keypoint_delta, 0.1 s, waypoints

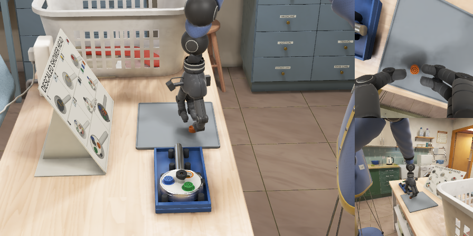R 47 847 1481, -1 100 0, -34 0 94, 30, tips 0 -28 159, 15 25 160, -15 25 160. Base. Camera 881, 0 49 87, 100 0 0

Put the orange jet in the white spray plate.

R500516501502500494498500502t500500501i500500500m500500500
